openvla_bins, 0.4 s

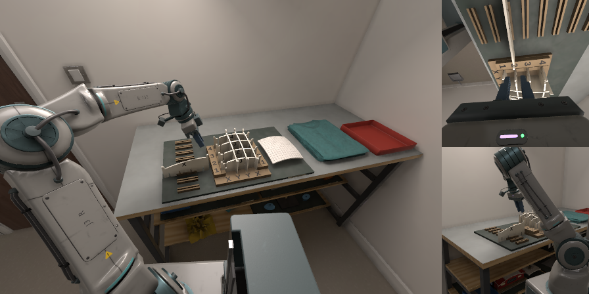R -82 -21 685, 35 69 63, -20 -61 77, 22. Base. Head -93 39. Camera 593, 0 -77 -63

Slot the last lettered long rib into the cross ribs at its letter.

114 175 157 133 128 117 50 128 128 128 128 128
